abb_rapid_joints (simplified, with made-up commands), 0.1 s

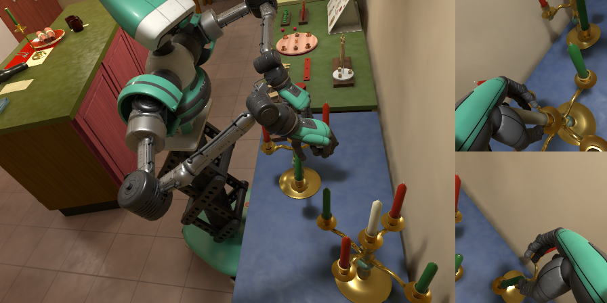R joints 69 76 -45 110 85 -76 12, 479 -311 425, 1 1 -100, 94 34 1, 35, tips 15 22 124, 24 72 125, 6 72 126, -10 40 66, -22 39 59. L joints 110 17 -102 106 76 -70 74, 413 -77 323, -13 7 -99, -93 33 15, 28, tips 15 -25 124, 24 -68 126, 6 -68 125, -10 -41 65, -22 -39 59. Torso joints 343. Base. Camera 503 -861 1022, -29 65 -70, 96 20 -22
T_ROB_R: MoveAbsJ [69.1,75.6,-45.0,109.8,84.6,-76.2,12.0], v10, fine, tool0;
T_ROB_R: g_MoveTo 35.2;
T_ROB_R: Set_thumb [15.1,21.7,124.2];
T_ROB_R: Set_index [24.1,72.1,125.4];
T_ROB_R: Set_middle [6.4,71.7,125.6];
T_ROB_R: Set_ring [-10.0,40.1,65.8];
T_ROB_R: Set_little [-21.6,38.9,59.5];
T_ROB_L: MoveAbsJ [109.6,17.1,-102.0,106.5,76.1,-70.2,73.8], v10, fine, tool0;
T_ROB_L: g_MoveTo 27.6;
T_ROB_L: Set_thumb [15.3,-25.4,124.3];
T_ROB_L: Set_index [24.1,-67.9,125.6];
T_ROB_L: Set_middle [6.1,-68.2,125.4];
T_ROB_L: Set_ring [-9.8,-41.1,65.2];
T_ROB_L: Set_little [-21.6,-39.4,58.9];
Set_torso [343.1];
Set_base [0.0,0.0,0.0];

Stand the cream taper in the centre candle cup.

T_ROB_R: MoveAbsJ [69.2,75.0,-45.1,109.1,84.4,-76.4,11.7], v30, fine, tool0;
T_ROB_R: g_MoveTo 35.6;
T_ROB_R: Set_thumb [15.3,21.3,124.2];
T_ROB_R: Set_index [24.0,72.1,125.4];
T_ROB_R: Set_ring [-10.0,40.2,65.4];
T_ROB_R: Set_little [-21.0,39.7,58.7];
T_ROB_L: MoveAbsJ [108.0,16.7,-103.3,106.0,74.7,-69.1,74.2], v100, fine, tool0;
T_ROB_L: g_MoveTo 26.9;
T_ROB_L: Set_thumb [15.4,-25.5,124.3];
T_ROB_L: Set_index [24.1,-68.0,125.6];
T_ROB_L: Set_middle [6.2,-68.4,125.5];
T_ROB_L: Set_ring [-9.8,-40.1,65.7];
T_ROB_L: Set_little [-21.3,-39.4,58.4];
